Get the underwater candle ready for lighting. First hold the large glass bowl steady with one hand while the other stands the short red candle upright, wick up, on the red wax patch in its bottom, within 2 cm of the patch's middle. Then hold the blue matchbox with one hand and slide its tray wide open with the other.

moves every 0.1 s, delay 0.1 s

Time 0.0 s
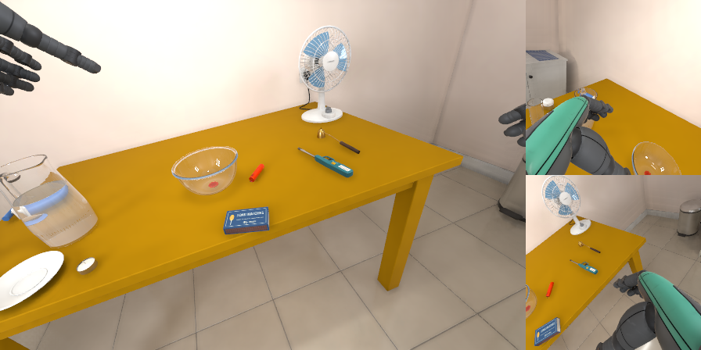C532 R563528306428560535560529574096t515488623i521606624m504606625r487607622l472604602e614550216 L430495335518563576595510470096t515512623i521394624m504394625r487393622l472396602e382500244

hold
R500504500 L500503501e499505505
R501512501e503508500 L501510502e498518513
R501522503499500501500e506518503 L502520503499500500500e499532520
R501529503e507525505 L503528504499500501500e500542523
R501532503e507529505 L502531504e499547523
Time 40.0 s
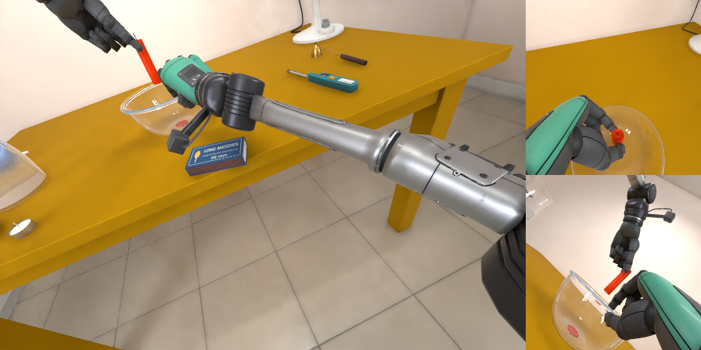C541 R445536364449555566453418532000t515542623i515561626m507544572r490540563l479539557e538535263 L428509385553585502539478411007t515468625i515437625m507455565r490458558l478458552e403486280

Rm500500497r500500497l500500498
L500502499
Rm500500497r500501498l500501498 L500506499501500500500t500494498
L500513499502500500500i501507498
L500522500503500500500m500500501
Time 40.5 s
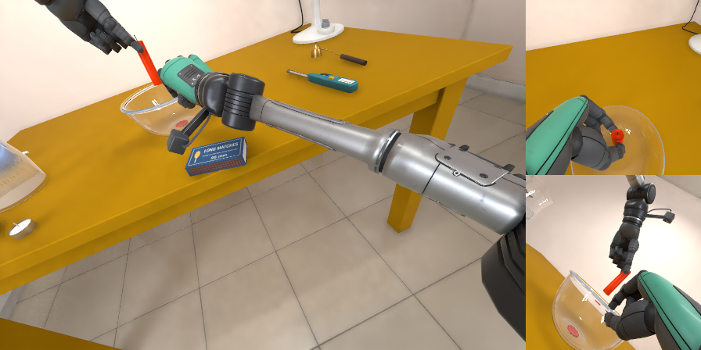C541 R445536364449555566453418532000t515542623i515561626m507544568r490540560l479539554e538535263 L428510385553585503539478411007t515468625i515437625m507455565r490458558l478458552e402487279

Rm500500498r499501499l500501499 L499531499504500499500l500501501
L499538499504500499500r500500501
L499540499505500499500
Rr500501499 L500539499505500499500
L500532499504500499500e488511494
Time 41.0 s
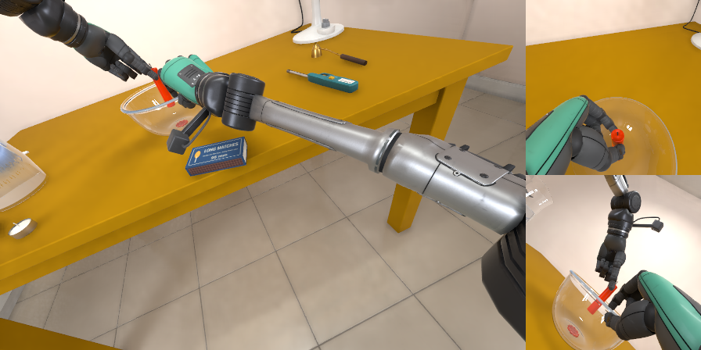C541 R445536364449555566453418532000t515542623i515561626m507544565r490541558l479541552e538535263 L428526386553584508539484409008t515469624i515437625m507455565r490458558l478459553e394493276

L500521499
L500511499501500500500
L501508499
L500506499
L500504499
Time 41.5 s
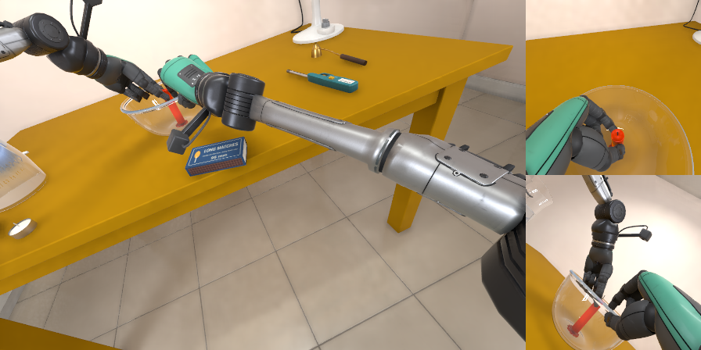C541 R445536364449555566453418532000t515542623i515561626m507544565r490542557l479541552e538535263 L428536385554583512539487409008t515469624i515437625m507455565r490458559l478459553e390497274

hold
L500502500
hold
Rt500503499
hold
Ri501492497 Lt501495499i501504499
Lt500498500i500501500
Lt500501500i500499500
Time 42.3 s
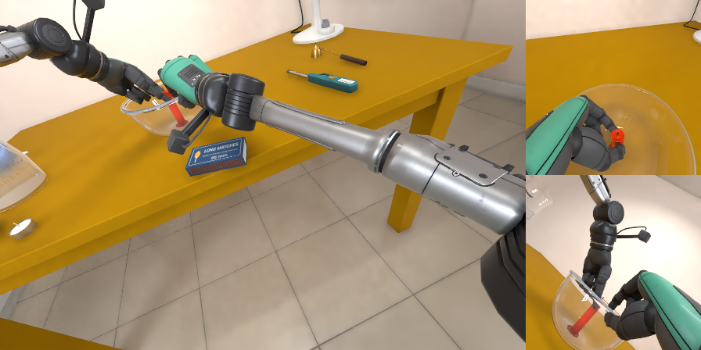C541 R445536364449555566453418532000t515542623i515561625m507544565r490542557l479541552e538535263 L427537386554583512539487409008t515469624i516437625m507455565r490458559l478459553e390497274

Lt500501500i500499500
Lt500502500i500498500
Lt500502500i500497500
Lt500506500i500494500m500500501r500500501l500500501
Lt500511500i500489500m500500502r500500503l500501503
Lm499501506r500500504l501501504
